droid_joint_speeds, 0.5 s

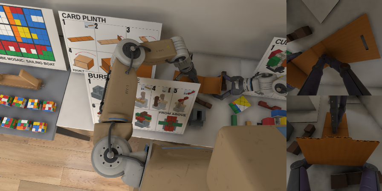R joints 72 24 -99 67 -35 24 136, 451 -52 804, -1 73 -69, 100 2 0, 32, tips 0 -25 130, 0 24 131. L joints 87 15 -110 75 -44 8 35, 462 58 815, 8 -42 -91, 49 81 -33, 0, tips 0 -20 139, 0 -30 158. Torso joints 488. Base. Camera 52 216 1691, 29 6 -95, 25 -97 1

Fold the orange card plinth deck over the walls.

[-0.01, 0.01, 0.01, 0.01, 0.01, -0.01, 0.00, 0.75, 0.000, 0.000, 0.000, 0.000, 0.000, 0.000, 0.08, 0.20, 0.05, 0.22, -0.05, -0.02, 0.02, 1.00, 0.000, 0.000, 0.002, 0.000, -0.041, 0.007, 0.000, 0.000, 0.000, 0.000]
